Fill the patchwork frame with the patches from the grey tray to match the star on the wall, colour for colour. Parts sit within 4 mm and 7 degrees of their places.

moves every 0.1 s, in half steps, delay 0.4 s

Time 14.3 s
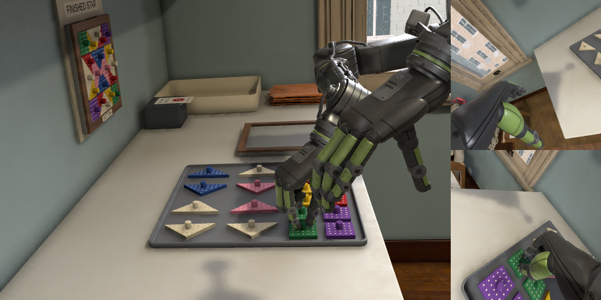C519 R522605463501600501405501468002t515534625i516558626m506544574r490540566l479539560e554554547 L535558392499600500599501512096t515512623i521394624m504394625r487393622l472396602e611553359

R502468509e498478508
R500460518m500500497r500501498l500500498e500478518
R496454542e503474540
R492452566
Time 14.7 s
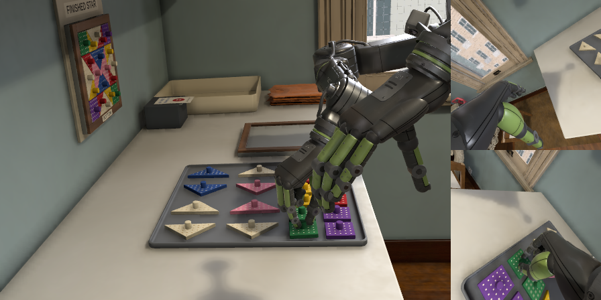C519 R522604463501600501405502468001t515535625i516557626m506544570r490540563l479540556e553553547 L535558392499600500599500512096t515512623i521394624m504394625r487393622l472396602e611553359

R490466594m500500498r499501499l500501499
R489480615
R487488622
R486490624e549490602
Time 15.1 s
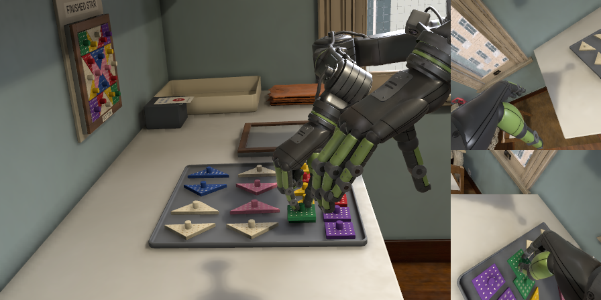C519 R522595469501600501405501468001t515535625i516557626m506544567r491541560l479540554e554547555 L535558392499600500599501512096t515512623i521394624m504394625r487393622l472396602e611553359

R487492622500500500500e558488600
R487492620e561494587
R487494620e565494580
R487498622
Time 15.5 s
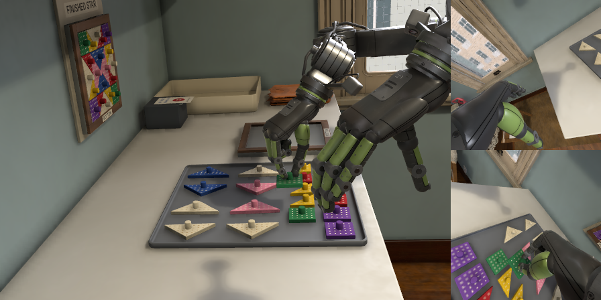C519 R519591494501600501405501468001t515535625i516557626m506544565r490541559l478541553e563545579 L535558392499600500599501512096t515512623i521394624m504394625r487393622l472396602e612553359

R487502622
R485500622
R487504620
R487504622
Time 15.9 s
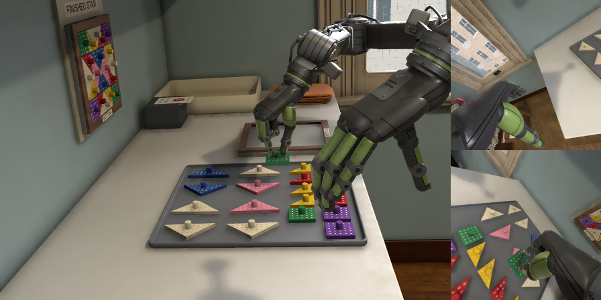C519 R516590520501600501405501468001t515535625i516557626m506544565r490541559l478541553e577544597 L535558392499600500599501512096t515512623i521394624m504394625r487393622l472396602e611553359

R487506620
R486510618e544494523
R488514600e533492516
R492522576
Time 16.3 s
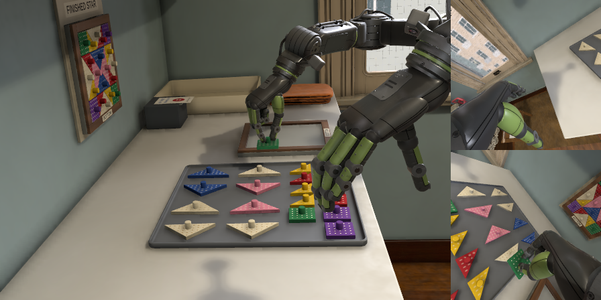C519 R512591547501600500405501468001t515535625i516557626m506544565r490541559l478541553e592544608 L535558392499600500599501512096t515512623i521394624m504394625r487393622l472396602e611553359

R496530549
R500532527
R500520510
R501506502
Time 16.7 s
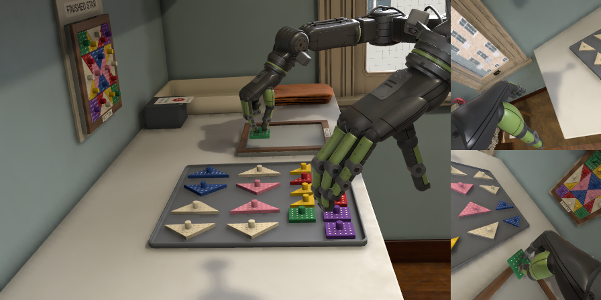C519 R509594571501600500405501468001t515535625i516557626m506544565r490541559l478541553e600543612 L535558392499600500599501512096t515512623i521394624m504394625r487393622l472396602e612552359

hold
hold
hold
hold
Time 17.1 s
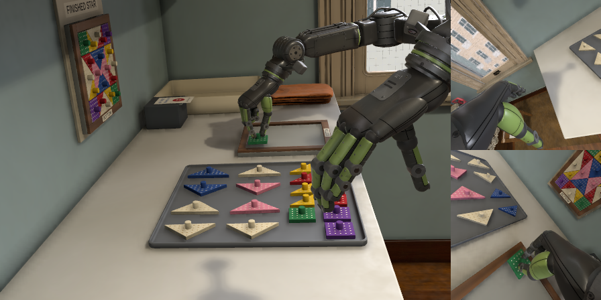C519 R509600576501600500405501468001t515535625i516557626m506544565r490541559l478541553e600544612 L535558392500600500599500512096t515512623i521394624m504394625r487393622l472396602e612552359

R500496498
R501496496
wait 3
R502500507
R501502513
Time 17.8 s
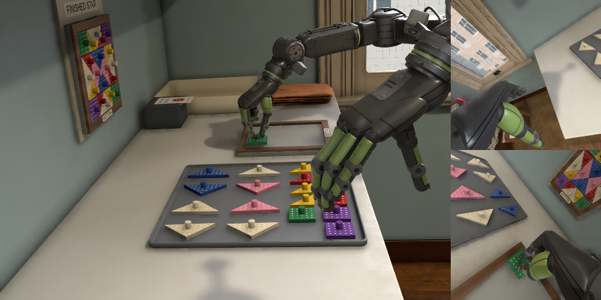C519 R509600576501600500405501468001t515535625i516557626m506544565r490541559l478541553e600544612 L535558392499600500599500512096t515512623i521394624m504394625r487393622l472396602e612552359

R502502509498502500500
R501504502
R502506500
R502508499
R497506495
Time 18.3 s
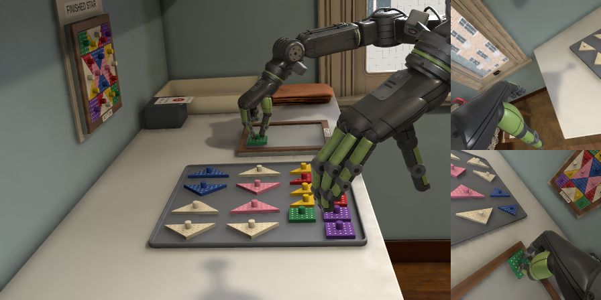C519 R509600577501600500405501468001t515535625i516557626m506544565r490541559l478541553e601544612 L535558392499600500599500512096t515512623i521394624m504394625r487393622l472396602e612552359

R494502492
R495502495
R500504498
hold
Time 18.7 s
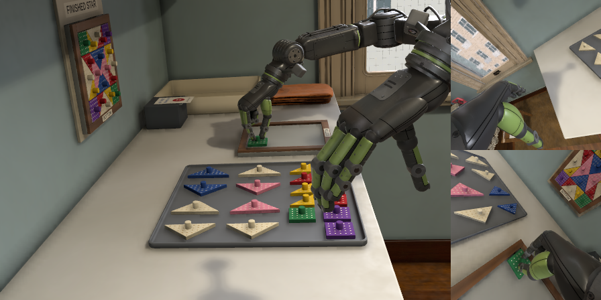C519 R509602577502600499405502469001t515535625i516557626m506544565r490541559l478541553e600545612 L535558392499600500599500512096t515512623i521394624m504394625r487393622l472396602e612552359

R502500499
hold
hold
Rt501504499i501496499
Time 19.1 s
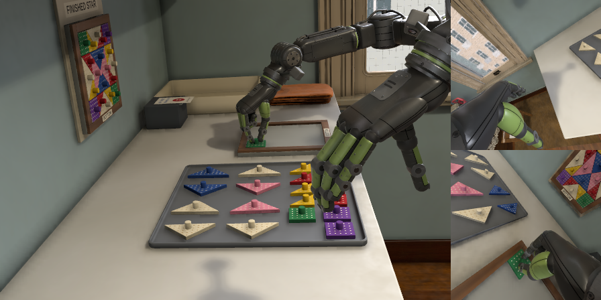C519 R508603577502600500405502469001t515534625i516557626m506544565r490541559l478541553e599545611 L535558392499600500599501512096t515512623i521394624m504394625r487393622l472396602e612552359

Rt501500500i500499500
Rt500498500i500502500
Rt500496500i499504500
Rt500491499i499511499m500500502r500500502l500500501
Rt500493499m500499505r500498503l500500503
Rt500497500i499509499m500500504r500498503l501498505
Ri500502500m500501504r500499503l501498504
R500492500i500499500m500501503l501499503
R502482500i500497500r500500502l500500502
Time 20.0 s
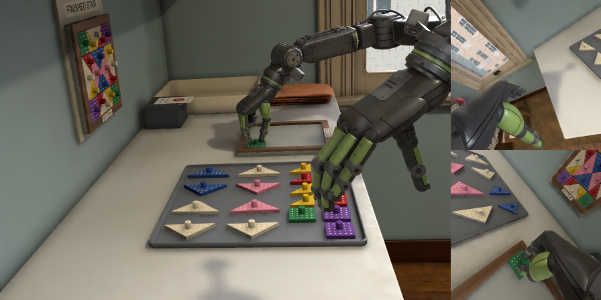C519 R508604576502600500405502469011t515528624i515564626m506544566r490541560l478541554e599545611 L535558392499600500599500512096t515512623i521394624m504394625r487393622l472396602e612552359

R503470495501498502500i500498500m500500502r500500502
R505464489m500500502
R509468471500494500500r500501501
R515480446500490500500m500500501r500501501
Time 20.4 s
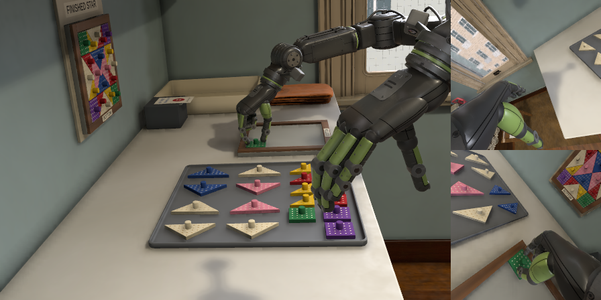C519 R507603577502600500405502469015t515526625i515569625m506544571r490540563l479539558e599545611 L535558392499600500599500512096t515512623i521394624m504394625r487393622l472396602e612552359

R522486419500484500500
R530488394500480500500
R534488378500476500500e465496483
R535488375500476500500
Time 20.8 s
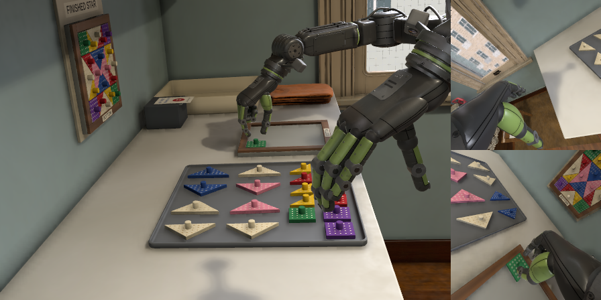C519 R508597574501600500406501466014t515526625i515567625m507544573r490540565l478539559e600544612 L535558392499600500599501512096t515512623i521394624m504394625r487393622l472396602e612552359

R536490377500476500500
R536492375498476500500
R534494377498476500500
R535496375500474500500
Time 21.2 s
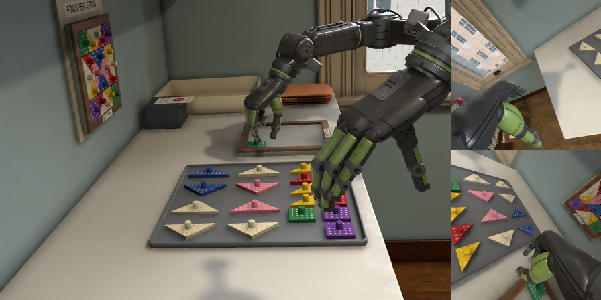C519 R514595552501600500412501453014t515526625i515567625m507544574r490540566l478539559e595544609 L535558392499600500599500512096t515512623i521394624m504394625r487393622l472396602e612553359

R536498377500476500500e434502441
R536500375500476500500e434504433
R534502377498476500500e434506422
R534506378498476500500e441508422
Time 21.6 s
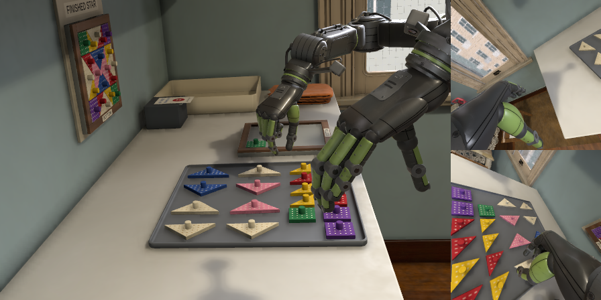C519 R522593521501600500423501436014t515526625i515567625m507544574r490540566l478539559e579546599 L535558392499600500599500512096t515512623i521394624m504394625r487393622l472396602e611553359

R536506377500476500500
R536506379500476500500
R533512391498478500500
R526516412498482501500
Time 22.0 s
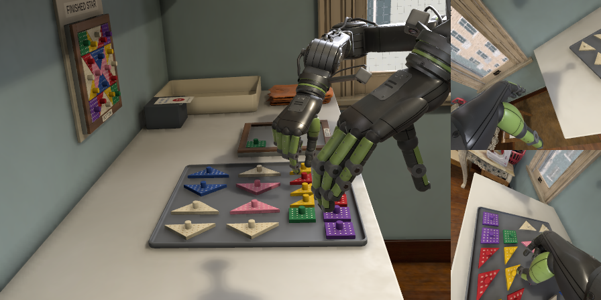C519 R529594493501600501437501423014t515526625i515567625m507544574r490540566l478539559e565547582 L535558392499600500599500512096t515512623i521394624m504394625r487393622l472396602e612553359

R517518436500488502500
R511522464500492500500e491508463
R508518483498496500500
hold
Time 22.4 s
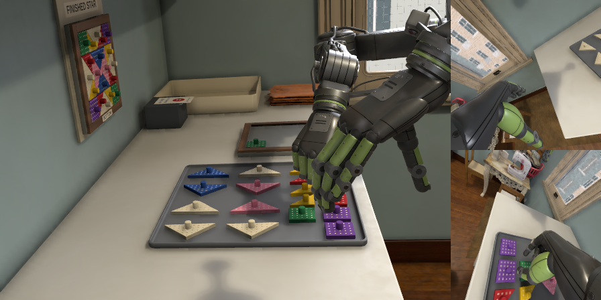C519 R536596471502600501449502414014t515526625i515567625m507544574r490540566l478539559e558549567 L535558392499600500599501512096t515512623i521394624m504394625r487393622l472396602e612552359

R501500502
hold
hold
hold
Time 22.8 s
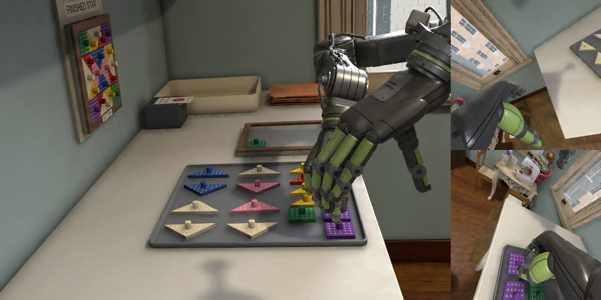C519 R539601460501600501456501410014t515526625i515567625m507544574r490540566l478539559e555552558 L535558392499600500599500512096t515512623i521394624m504394625r487393622l472396602e612552359

hold
R501498504
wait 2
R501498502
hold
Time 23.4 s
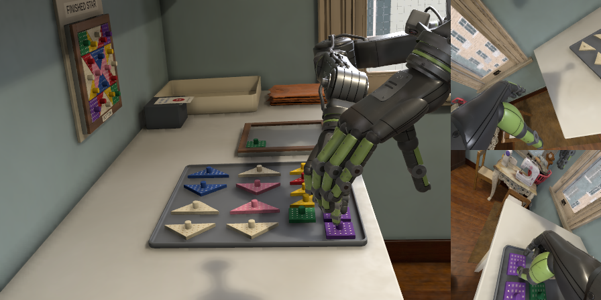C519 R538601461501600501455501410014t515526625i515567625m507544574r490540566l478539559e555552558 L535558392499600500599501512096t515512623i521394624m504394625r487393622l472396602e612552359

R501500502t500506500i500495500
R501510502
R501518502t500506500i500495500
R501518502t500506500i500495500
R501512502t500506500i500495500
R502506500t500506500i501494500
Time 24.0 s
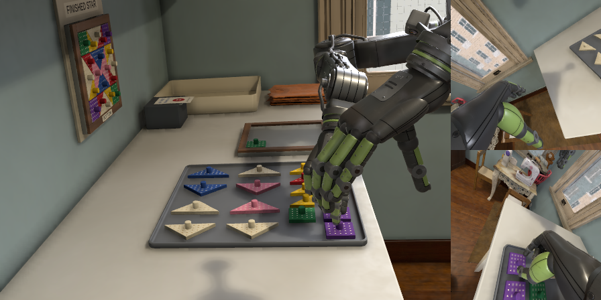C519 R538602461501600501455501410010t515529625i515565626m507544574r490540566l478539559e555552558 L535558392499600500599501512096t515512623i521394624m504394625r487393622l472396602e612552359

Rt501503499i501497499
R501500502502500500500t501507497i501494497m500499498r500500498l501500499
Rt501508497m500500497r500500497l501500497
Rt501509498i501492498m500500497r500500497
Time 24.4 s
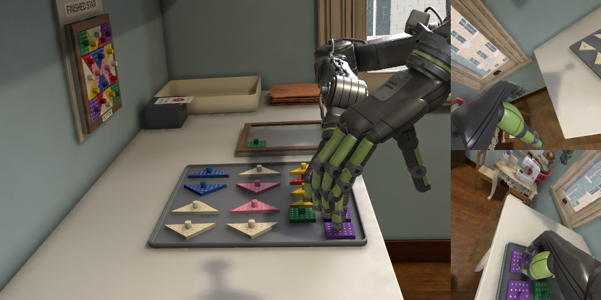C519 R538605461501600501455501410001t515535625i516559626m507544574r490540566l478539559e556554558 L535558392499600500599501512096t515512623i521394624m504394625r487393622l472396602e612552359

R501496502t501508498m500500497r500500497l500500497
R501488502m500500497r500500497
R501478502m500500497r500500497l500500498
R500466508500502500500
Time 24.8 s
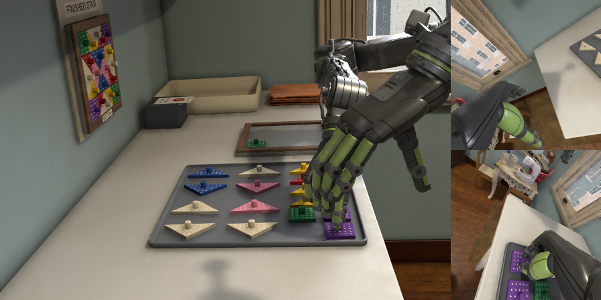C519 R538605461501600501455502410000t515536625i516559625m507544571r490540563l479540557e556554558 L535558392499600500599500512096t515512623i521394624m504394625r487393622l472396602e612552359

R500458518500504500500m500500497r500501498l500501498
R496454540498512501500
R490456566500520500500
R483468595500526500500r500501499e527476576
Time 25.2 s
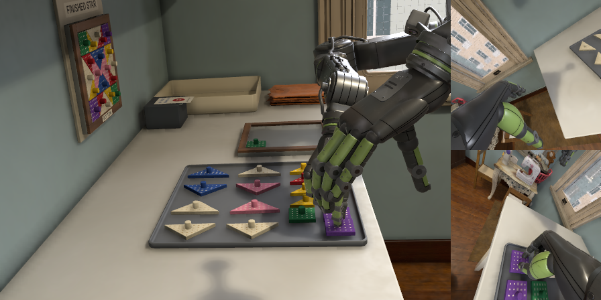C519 R538602462501600502455502411000t515536625i516559626m507544568r490540560l479540554e555552559 L535558392499600500599500512096t515512623i521394624m504394625r487393622l472396602e612552359

R482482615500532500500e541482594
R481490621500534500500e550492592
R481492621500536500500e555494585
R481494621500536500500e561490581
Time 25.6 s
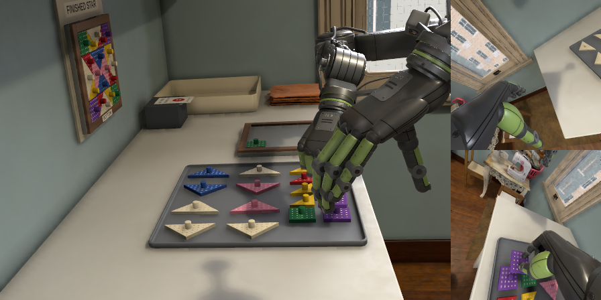C519 R536593472501600501445501416000t515536625i516559626m507544565r490541559l478541553e557549566 L535558392499600500599501512096t515512623i521394624m504394625r487393622l472396602e612552359

R481492623500536500500
R481492621502534500500
R481494621502534500500
R479496620500536500500
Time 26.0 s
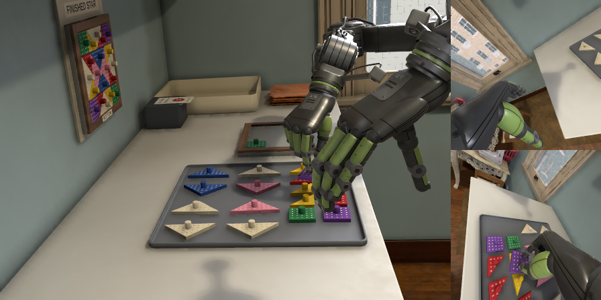C519 R531591502501600500423501436000t515536625i516559626m507544565r490542558l478541553e572545591 L535558392499600500599500512096t515512623i521394624m504394625r487393622l472396602e612553359

R479498620500536498500
R481498621500536498500
R481500621502536500500
R481500621502536500500
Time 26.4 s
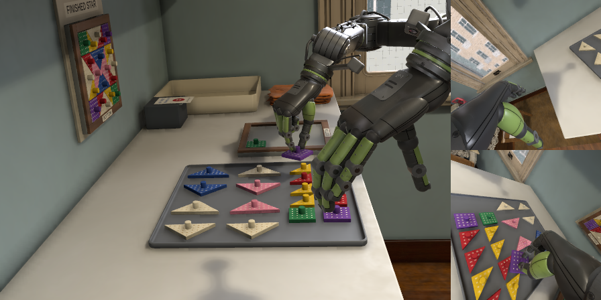C519 R527590528501600500409501459000t515536625i516559626m507544565r490542558l478541553e587544605 L535558392499600500599501512096t515512623i521394624m504394625r487393622l472396602e612553359

R481500619500534500500
R481502621500534500500
R481502619502536500500
R481504619502536500500
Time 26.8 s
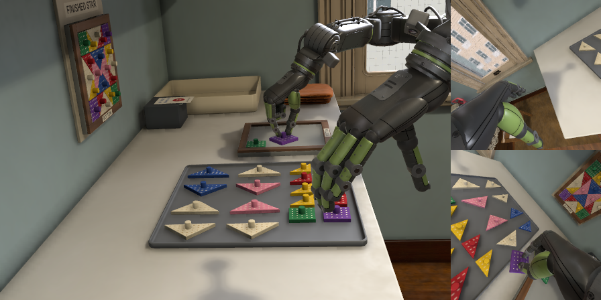C519 R522591555501600500401501486000t515536625i516559626m507544565r490542558l478541553e601543612 L535558392499600500599501512096t515512623i521394624m504394625r487393622l472396602e611553359

R481506621502536500500
R481504621500536502500
R480506615500534502500
R485512597502528500500
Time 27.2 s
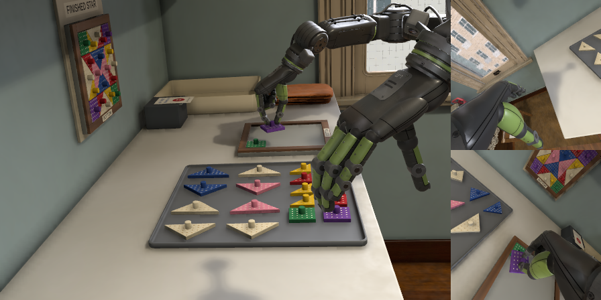C519 R518592582502600500401502513000t515536625i516559626m507544565r490542558l478541553e609542615 L535558392499600500599501512096t515512623i521394624m504394625r487393622l472396602e611553359

R488520573502522500500
R493528548502516500500e492500500
R496532526502508500500e492498500
R498518510
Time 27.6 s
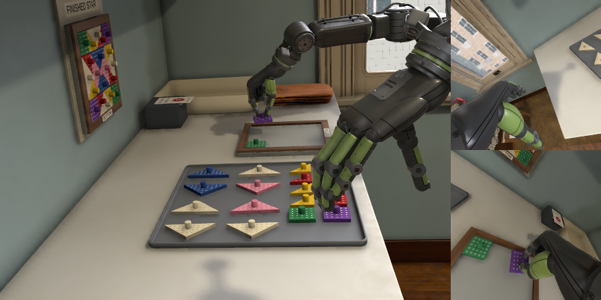C519 R513594607501600499407501537000t515536625i516559626m507544565r490542558l478541553e610542615 L535558392499600500599501512096t515512623i521394624m504394625r487393622l472396602e611553359

R502504500
hold
hold
hold
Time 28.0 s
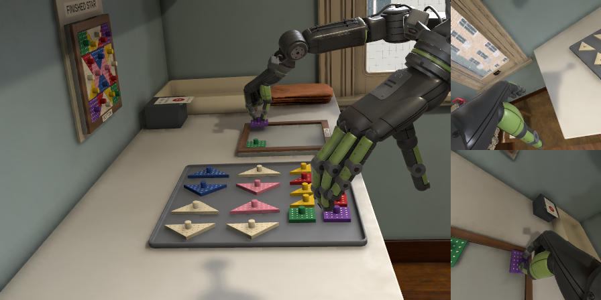C519 R512600614501600500410501544000t515536625i516559626m507544565r490542558l478541553e609543615 L535558392499600500599501512096t515512623i521394624m504394625r487393622l472396602e612552359

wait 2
R503498497
hold
R501496496
R500496498
hold
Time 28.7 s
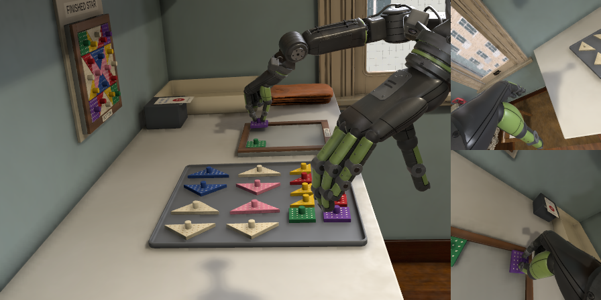C519 R512600614501600500410501544000t515536625i516559626m507544565r490542558l478541553e609543615 L535558392499600500599501512096t515512623i521394624m504394625r487393622l472396602e612552359

R502498499500502500500
R504500499
R506504499500502500500
R504508501
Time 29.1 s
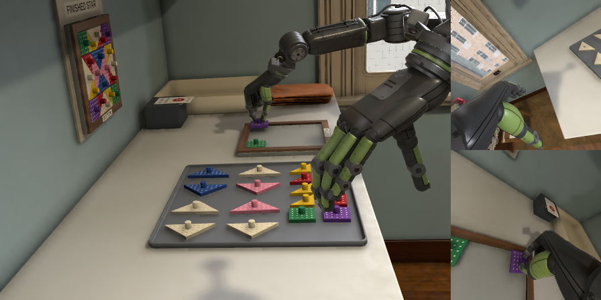C519 R512600614501600500410501544000t515536625i516559626m507544565r490542558l478541553e609543615 L535558392499600500599501512096t515512623i521394624m504394625r487393622l472396602e612552359

R500508502
R496504507
R496502507
R497504503
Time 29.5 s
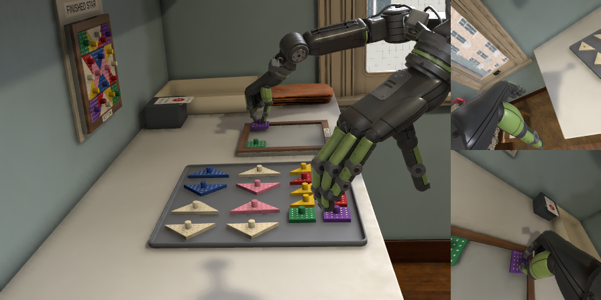C519 R513602614501600500411501545000t515536625i516559626m507544565r490542558l478541553e609543615 L535558392499600500599501512096t515512623i521394624m504394625r487393622l472396602e612552359

R500504500
hold
hold
Rt501506498i501495498
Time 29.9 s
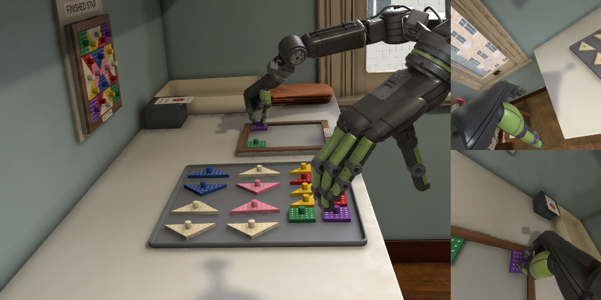C519 R512603615501600500411501545001t515536625i516558626m507544565r490542558l478541553e608543615 L535558392499600500599501512096t515512623i521394624m504394625r487393622l472396602e612552359

Rt500502500i500498500
Rt500499500i500501500
Rt500497500i500503500
Rt500495500i499505500
Rt500491499i499510499m500500502r500499503l500500502
Ri499507500m500500504r500499504l500500503
R502498499t500496500m500500504r500500504l500500503
R502496499i500500501m499501504r500500503l500500503
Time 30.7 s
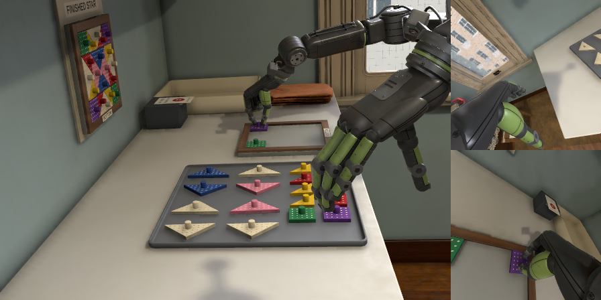C519 R512603615501600500411501545003t515534625i516560626m507544565r490542558l478541553e608543615 L535558392499600500599501512096t515512623i521394624m504394625r487393622l472396602e612552359

R502488499t500501500i500499500m499501503
R500478498m500500502r500500502
R502468492500498502500m500500502r500500502l500500501
R504464483500496502500m500500502
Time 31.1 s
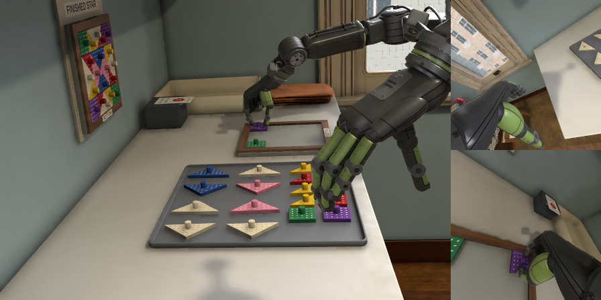C519 R512604615501600500411501545015t515525625i515568626m507544569r490541562l478540556e608543615 L535558392499600500599501512096t515512623i521394624m504394625r487393622l472396602e612552359

R506472460500492500500m500500502
R507484436500486498500r500499501l501499501
R508490409500480500500m500499501
R510490389500476500500
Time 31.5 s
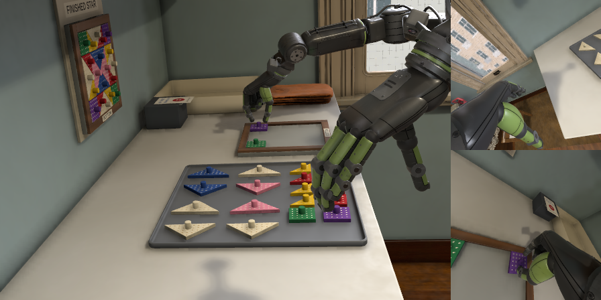C519 R512599614500600500410500544014t515526624i515567625m506544572r490541565l478540558e609542615 L535558392499600500599500512096t515512623i521394624m504394625r487393622l472396602e612552359

R512490382500474500500
R513490380500474500500
R512492382500474500500e465500490
R512492382498474500500e461500484
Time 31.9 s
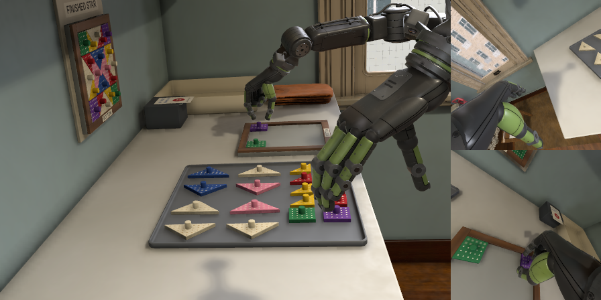C519 R513596601501600500406501535014t515527624i515567625m506544574r490540566l479540559e609542615 L535558392499600500599501512096t515512623i521394624m504394625r487393622l472396602e612552359

R512492382498474500500e455504481
R512496382500474500500e446502475
R512496382500474500500e444508470
R512496382500474500500e437508462
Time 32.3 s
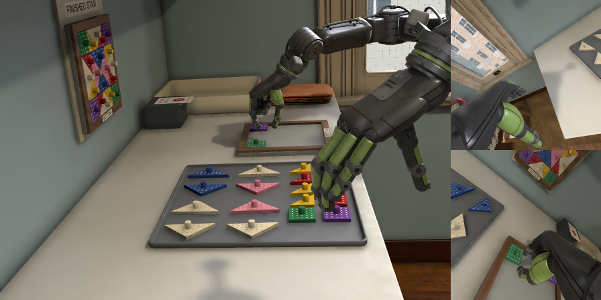C519 R515595575501600501401501516013t515527624i515567625m506543574r490540566l479539559e603543613 L535558392499600500599501512096t515512623i521394624m504394625r487393622l472396602e612553359

R512500382500472500500
R512500382500474500500
R514502382498474500500
R512504382498474500500
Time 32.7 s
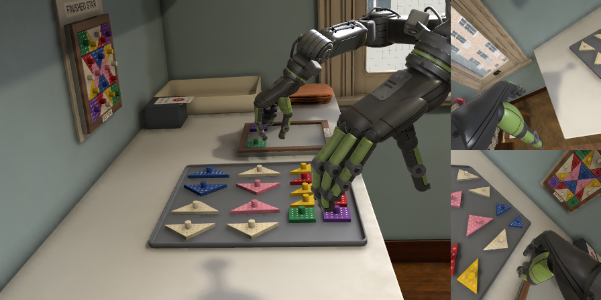C519 R518594545501600501400501494013t515527624i515567625m506543574r490540566l479539559e588544606 L535558392499600500599501512096t515512623i521394624m504394625r487393622l472396602e612553359

R512504383500474500500e438506434
R512504382500474500500e438502423
R512504383500474500500e445502423
R513508388498474500500
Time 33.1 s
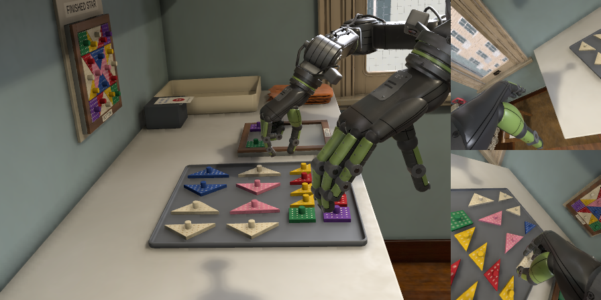C519 R520594522501600501403501476013t515527624i515567625m506543574r490540566l479539559e577546597 L535558392499600500599500512096t515512623i521394624m504394625r487393622l472396602e611553359

R511510404498478501500
R510516426500484502500
R507522454500490500500
R504524476498494500500
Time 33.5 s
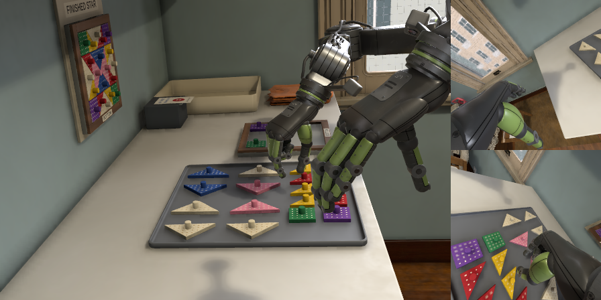C519 R523596493501600501411502455013t515527624i515567625m506543574r490540566l479539559e562548576 L535558392499600500599500512096t515512623i521394624m504394625r487393622l472396602e612553359

R502516492
hold
hold
hold
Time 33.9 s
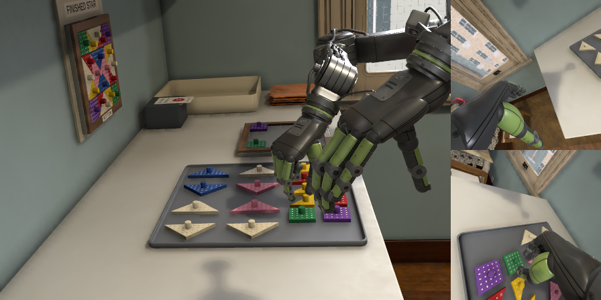C519 R524600478501600501416502445013t515527624i515567625m506543574r490540566l479539559e558551567 L535558392499600500599501512096t515512623i521394624m504394625r487393622l472396602e612553359

hold
hold
R501498504
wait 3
R501508502t500505500i500495500
